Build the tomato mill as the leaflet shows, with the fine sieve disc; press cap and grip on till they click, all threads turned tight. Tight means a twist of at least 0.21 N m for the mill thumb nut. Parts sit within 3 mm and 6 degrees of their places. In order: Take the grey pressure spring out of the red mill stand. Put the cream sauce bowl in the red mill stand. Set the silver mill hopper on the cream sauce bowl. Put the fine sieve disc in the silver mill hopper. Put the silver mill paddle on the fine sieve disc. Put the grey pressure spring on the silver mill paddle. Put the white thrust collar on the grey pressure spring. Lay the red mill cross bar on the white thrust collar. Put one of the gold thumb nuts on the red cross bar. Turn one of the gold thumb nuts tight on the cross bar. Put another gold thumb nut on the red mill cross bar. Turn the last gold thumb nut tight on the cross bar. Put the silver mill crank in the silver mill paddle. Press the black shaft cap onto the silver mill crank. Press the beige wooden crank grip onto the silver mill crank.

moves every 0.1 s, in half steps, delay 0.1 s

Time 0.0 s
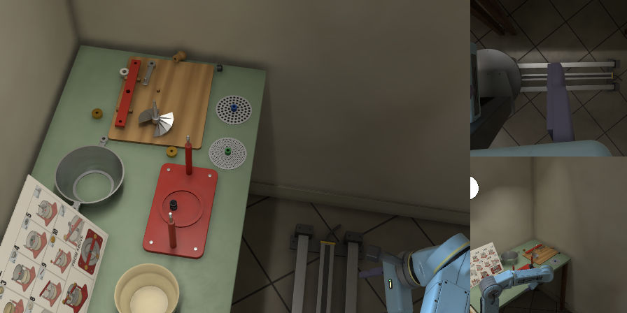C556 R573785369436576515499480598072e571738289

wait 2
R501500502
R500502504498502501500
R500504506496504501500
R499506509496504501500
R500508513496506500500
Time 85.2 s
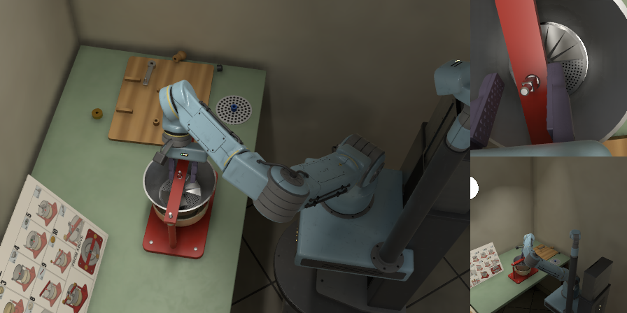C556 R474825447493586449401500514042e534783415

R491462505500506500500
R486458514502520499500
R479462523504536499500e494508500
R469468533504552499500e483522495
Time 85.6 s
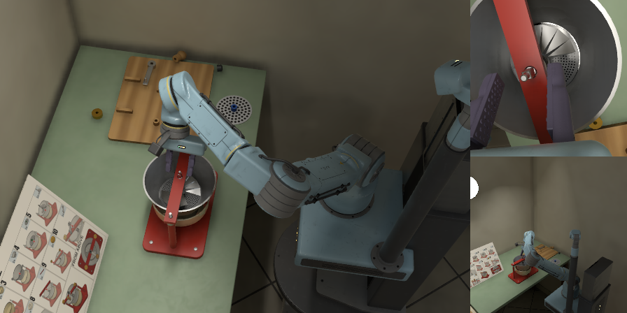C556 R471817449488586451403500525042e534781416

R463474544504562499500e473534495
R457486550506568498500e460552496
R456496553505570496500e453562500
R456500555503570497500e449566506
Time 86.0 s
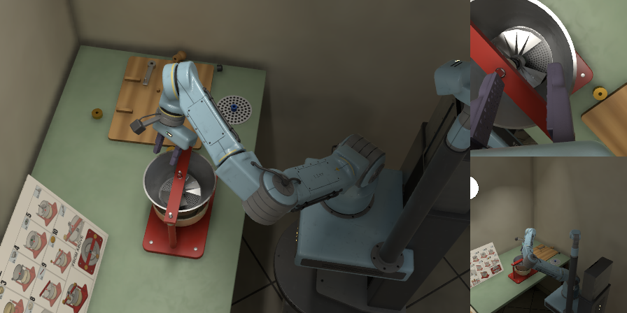C556 R463813459469588465425501567042e528788416

R459502551503564497500e455560510
R467502542503552497500e466548511
R474500533504542499500e469540514
R483500523502530499500e478530510
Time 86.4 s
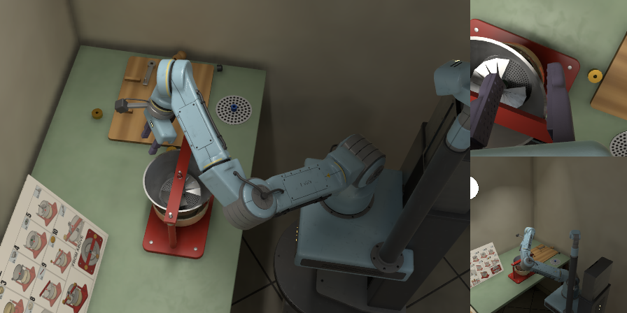C556 R454813469460590482461501592042e519801418

R490502514500518500500e489514506
R496500508500508500500
hold
hold
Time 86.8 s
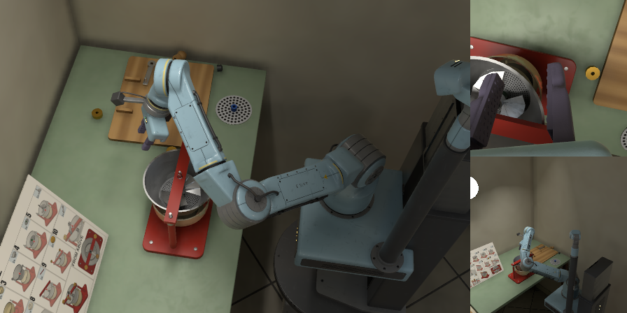C556 R452813472459590488473501596042e516805419

hold
Re506492498
Re517474494
Re527458492
Re530450495
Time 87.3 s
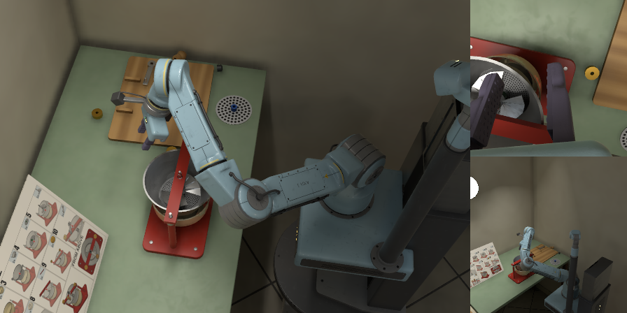C556 R453813472459590488473501596042e517802419

Re533448498
Re535446502
Re534448505
Re533446509
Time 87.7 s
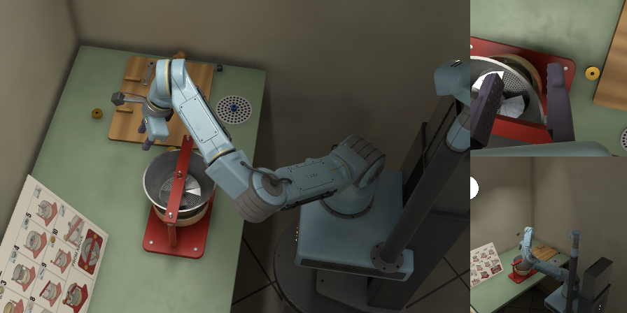C556 R453813472459590488473501596042e524791419

Re535446513
R500500500e535446519
Re536446523
Re535448525
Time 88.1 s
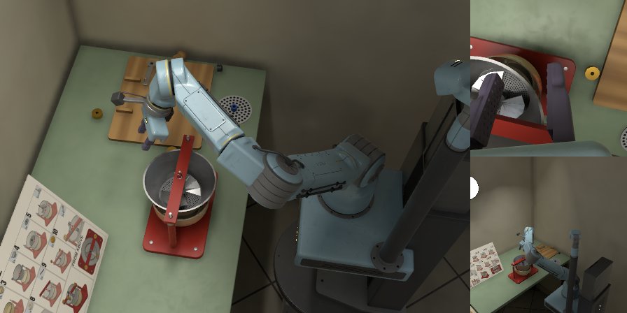C556 R453813472459590488473501596042e531779422

Re533448531
Re531452533
R500500500e531454538
Re530456540
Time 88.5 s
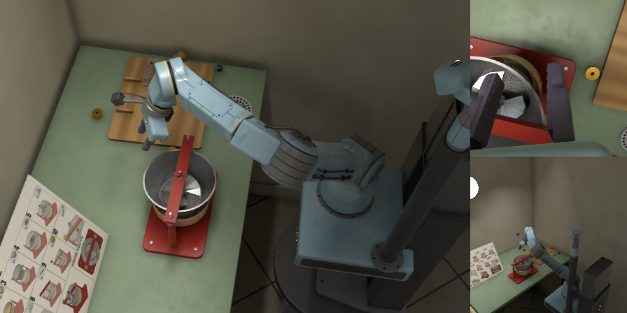C556 R453813472459590488473501596042e538768429

Re526460542
Re525464544
R500498500501500502500e523468545
Re520470544
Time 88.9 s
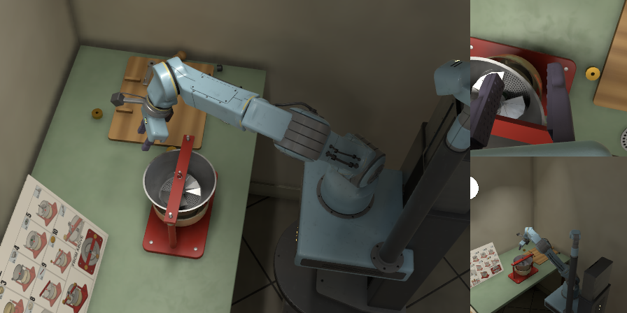C556 R453813472459590488473501596042e544759438

R499500498e517474545
Re515476546
Re513480540
hold
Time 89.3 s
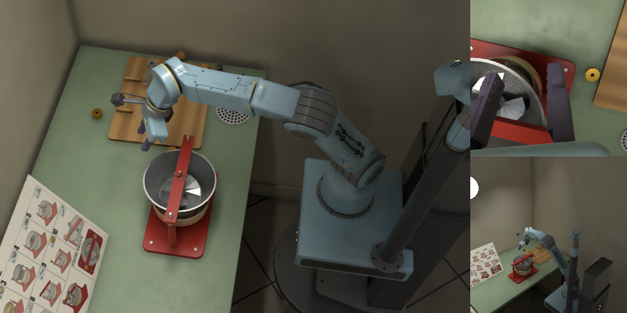C556 R452813472459590488473500596042e548753448

hold
hold
hold
R489510517499500503500
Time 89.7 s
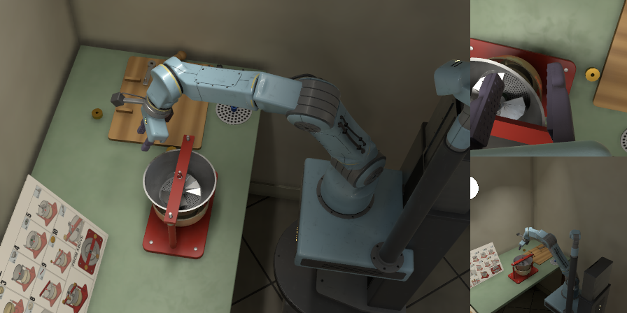C556 R452813472459590488473500596042e549752450

R476520534500502504503
R462532553498504507500
R455540564498502511500
R451548574498504511500
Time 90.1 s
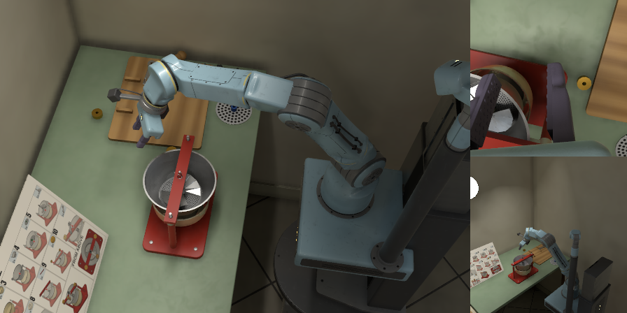C556 R448817479455589488475500597045e543754453

R449548574498504511503
R448546573499504513500
R449546574497504514500
R449546574496504512500
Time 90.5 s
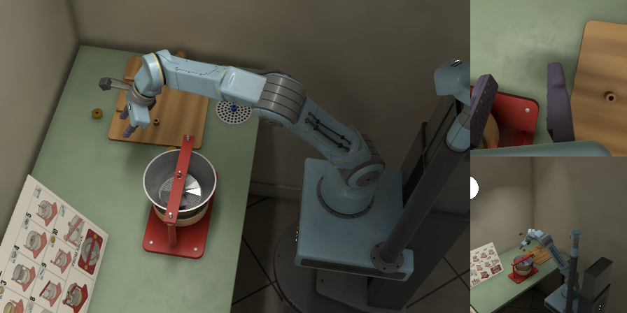C556 R436827494447584488477500597048e531761461

R449546574498504511503
R448546573499504513500
R449548574499504513500
R449546574496504512500
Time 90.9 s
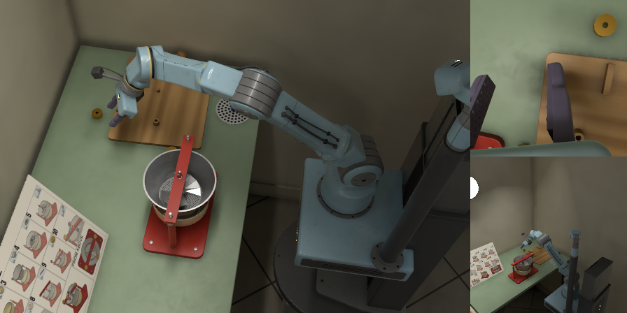C556 R425837511440579488480500598051e519771472

R450544572496504512503
R449544570499504513500
R452546565499502513500
R469542543
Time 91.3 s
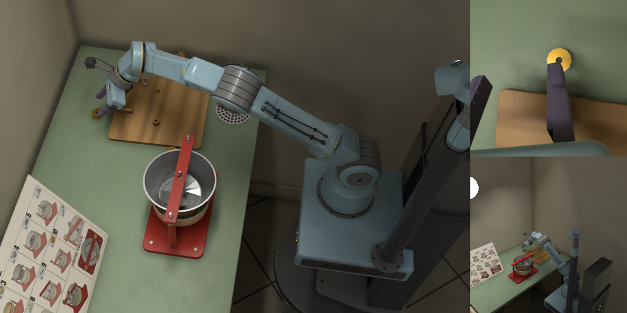C556 R413847527432573488484500599054e509784485

R486536520500502504500
R495520504
R500506500500500500500
hold
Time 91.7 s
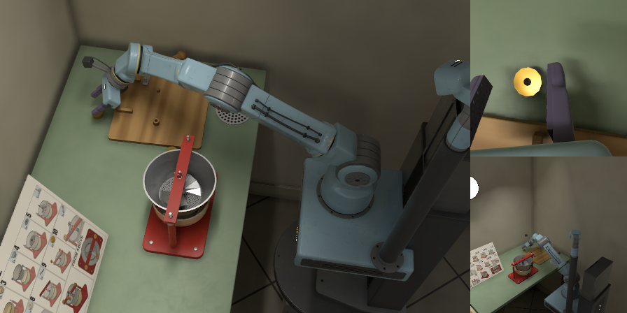C556 R409855533429570489485501599054e506792491

hold
R499514492500500500495
R501526485500498500492
R500536483
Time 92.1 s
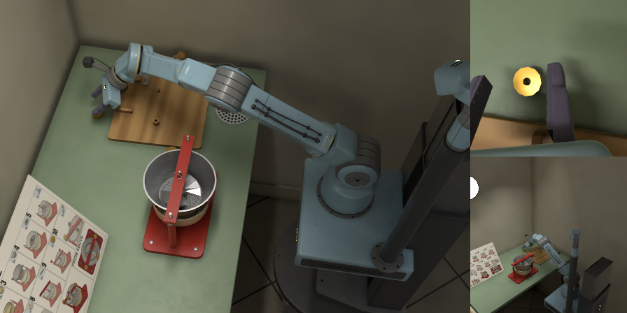C556 R409856532430570488484501599052e506792491

R501536487
R501534491
R500524496500500500490
R501514497
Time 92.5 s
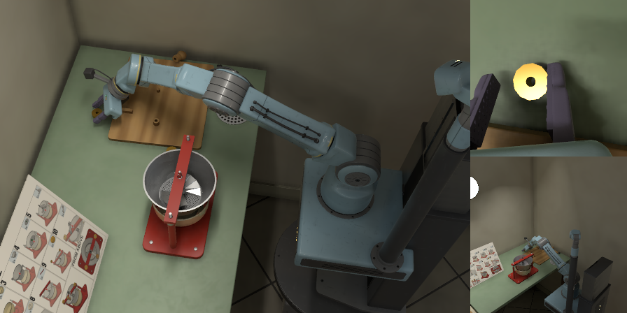C556 R409863529430570488484501599046e504794491

R501506497
hold
hold
R500500500500500500464
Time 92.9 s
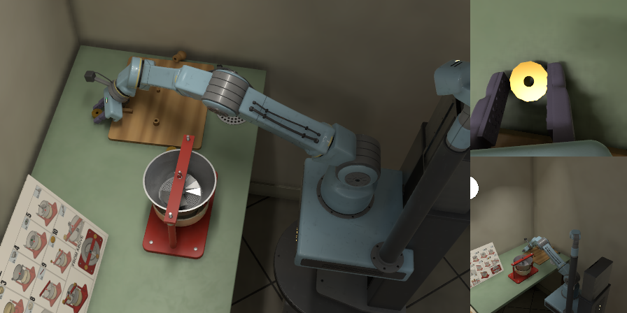C556 R409865529430570488484501599036e504794491

hold
hold
hold
R500498500
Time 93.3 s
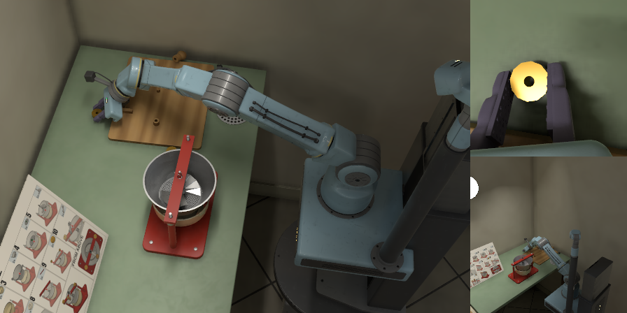C556 R409865529430570488484501599030e504794491

R500486500
R500472500
R500470500
R500474500
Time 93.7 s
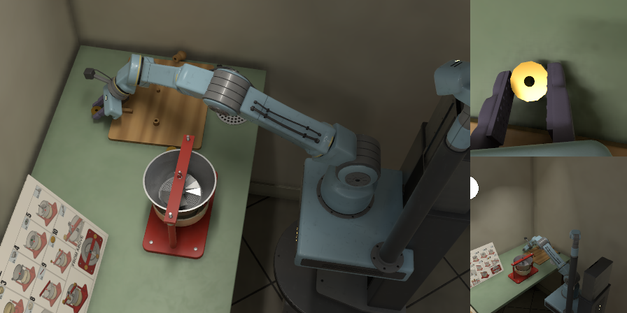C556 R409862529430570488484501599030e505793490

R500484500
hold
R500500500
hold
R501496497
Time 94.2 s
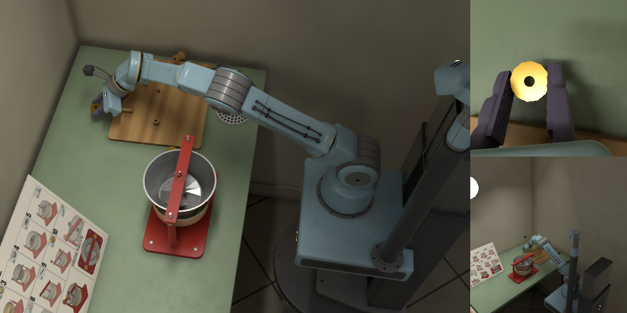C556 R409859529430570488484501599030e506791490

R508480486500502500500
R517460472500506500500
R526436456500508500500
R531420446500510500500
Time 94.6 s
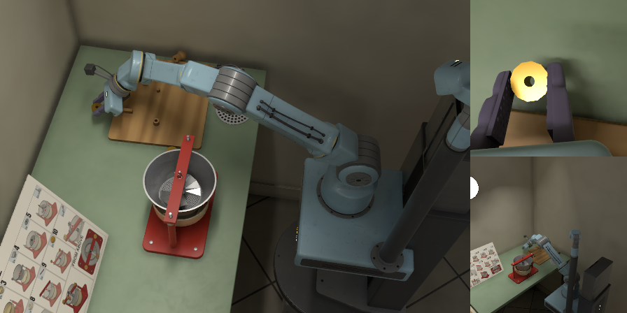C556 R412853525429570490486501599030e508787487

R534414443500510500500e547434431
R534414443499510498500e550440433
R535412440499512498500
R536414442502512499500
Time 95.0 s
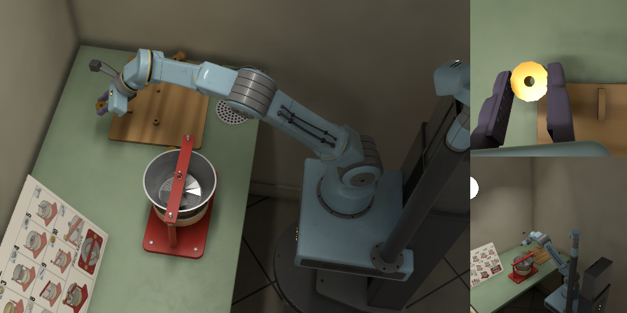C556 R420834512429570495494501600030e518772473

R538420437502512499500
R541428432500512500500
R547444421500512500500
R552464415500514500500
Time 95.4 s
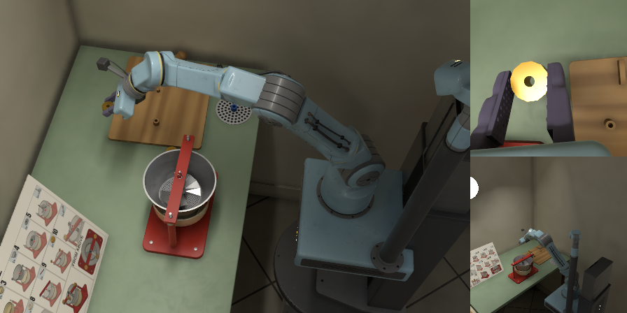C556 R429817498429570502503501600030e532761460

R551482413500514500500
R553494412500512500500
R551498413500512500500
R549500418499512498500
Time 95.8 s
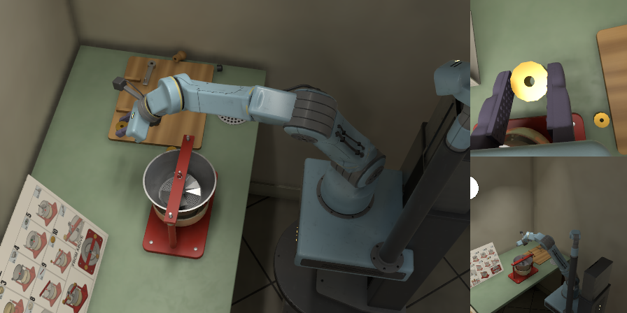C556 R441814478429570508513501599030e547754445

R548502416501512497500
R552502415502512499500e558514421
R553500412500512500500e562522413
R554502410500514500500e559548389
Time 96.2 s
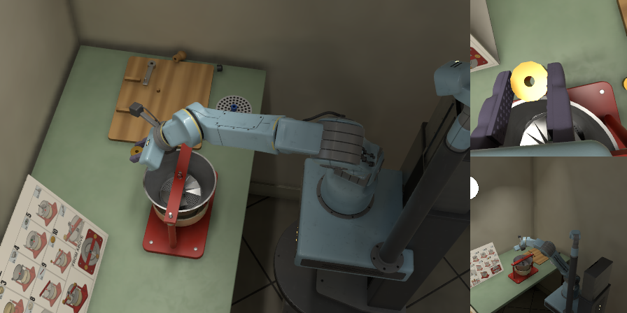C556 R452814460431571515522501598030e560755429

R554502405500514500500e560578369
R555502407500514500500e557600366
R556500404500514500500e555616373
R554500405502512499500e548622393
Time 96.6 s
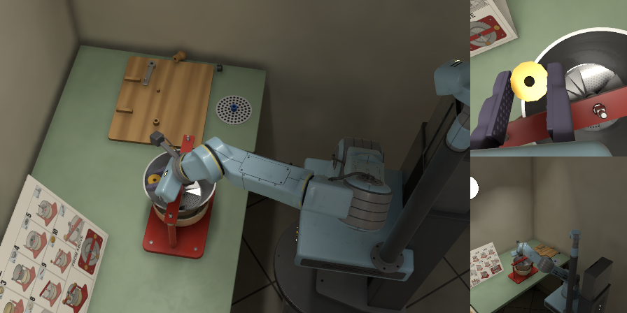C556 R465814440433571522532501595030e574770403

R547508419501510497500e536618414
R529522447499508498500e515592443
R512526474e505560466
R502516493
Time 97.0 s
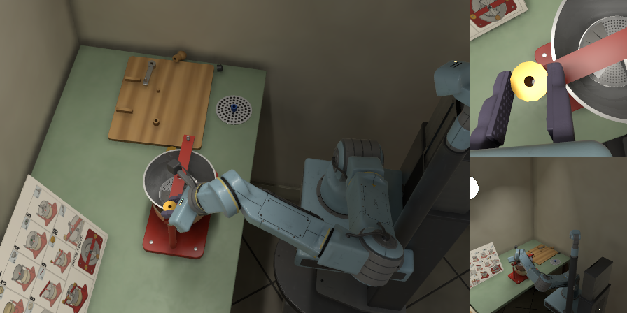C556 R474816425435571527539501592030e583793385

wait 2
R500500500
hold
R499502498503500501500
R499506498
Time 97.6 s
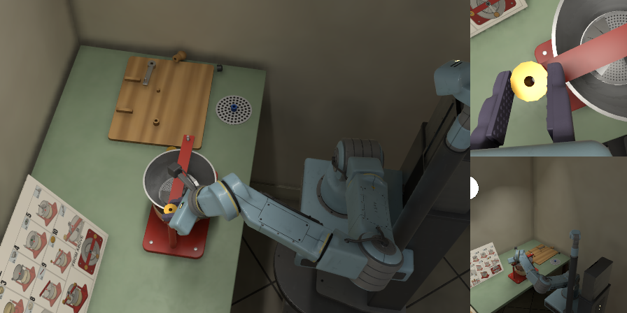C556 R474818425435571526539501592030e583796383

R499508498501500502500
R500510500
R500514500
R500518500
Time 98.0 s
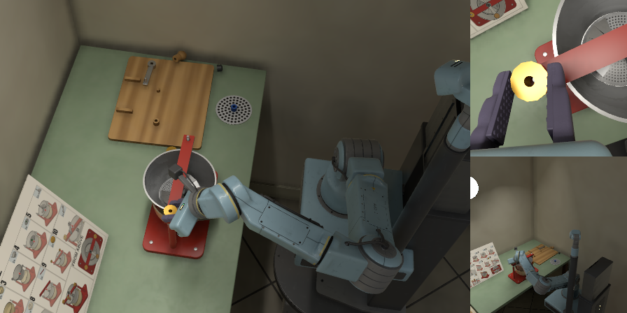C556 R474818424434570527539501592030e583798382

R500522500
hold
R498522501
R498522501
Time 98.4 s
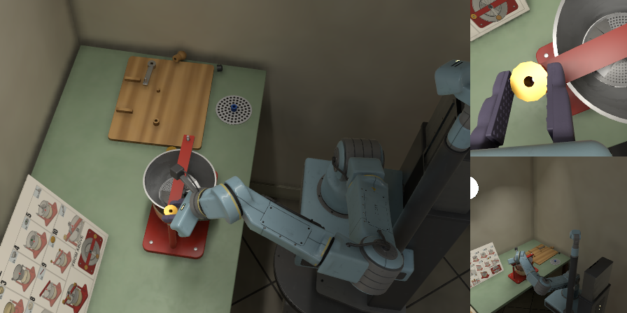C556 R474819424432569527539502592030e583799382

hold
hold
R498512501
R498504501
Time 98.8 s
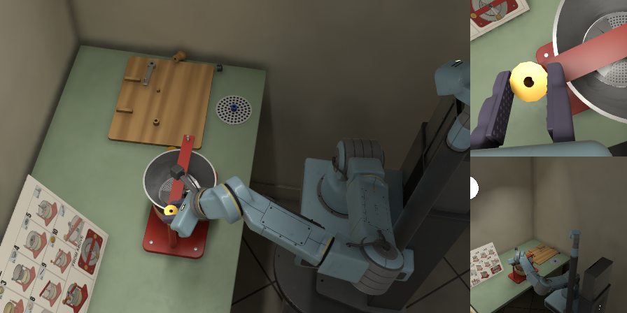C556 R474819424432569527538502592030e583799382

R498496501
R498488501
R498488501
hold
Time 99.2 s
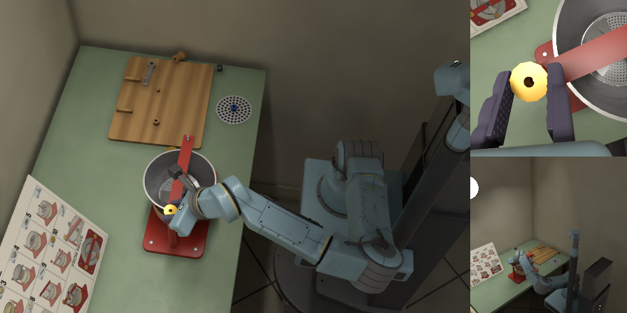C556 R474818424434570527539500592030e583798383

hold
hold
R502504499497500491500
R503510501492500484500
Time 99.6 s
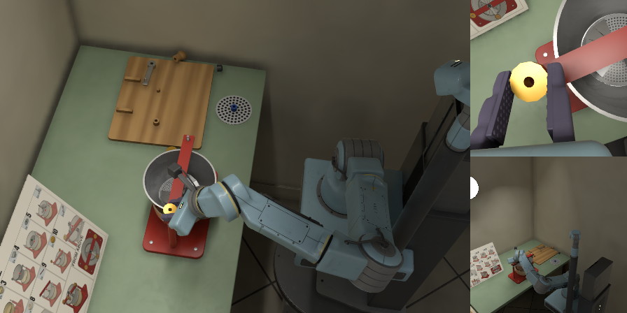C556 R474817424435571527539500592030e582797383

R501510502
R500510500
R499512498
R500514500499500498500
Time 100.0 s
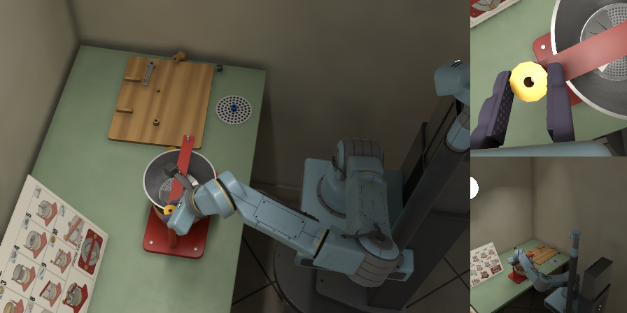C556 R474819425439576525539501592030e581794385

R502512499
R502508499
hold
R501502497
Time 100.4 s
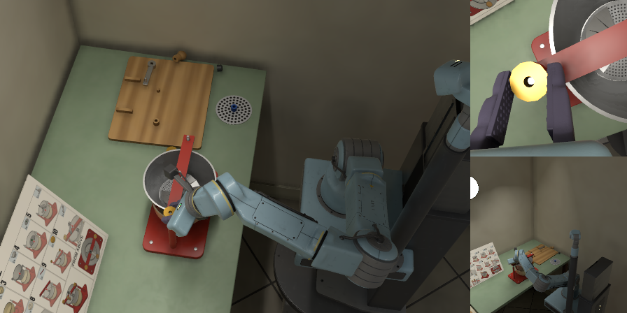C556 R474821425440576524539501592030e580795384

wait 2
R501502497500498500513
hold
R501502497
hold
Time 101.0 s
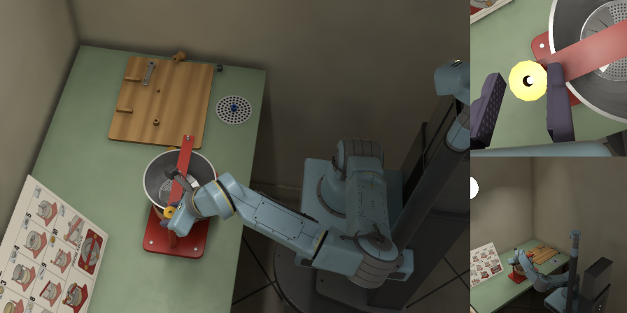C556 R474822425440576524538501592043e580795384

R500500500497496491500
R499500503490486472500
R498500505487472458500
R495500504488456455500
